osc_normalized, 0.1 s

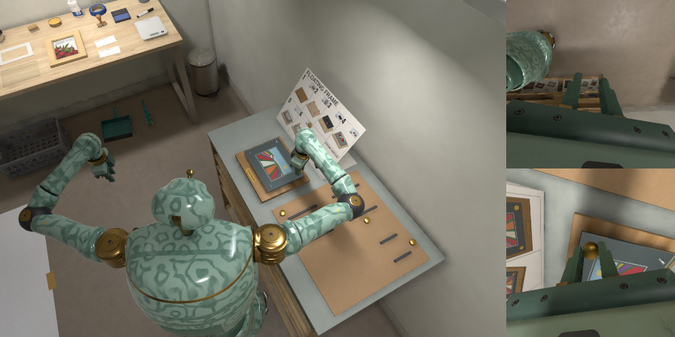R 485 -390 73, -2 1 -100, -80 60 2, 24. L 452 394 125, 1 -1 -100, 98 18 1, 28. Base. Camera -233 -202 1201, 55 1 -84, -2 -100 -2

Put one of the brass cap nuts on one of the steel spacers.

[0.000, 0.000, 0.000, 0.000, 0.000, 0.000, 1.00, 0.000, 0.000, 0.000, 0.000, 0.000, 0.000, 0.50, 0.000, 0.000, 0.000]
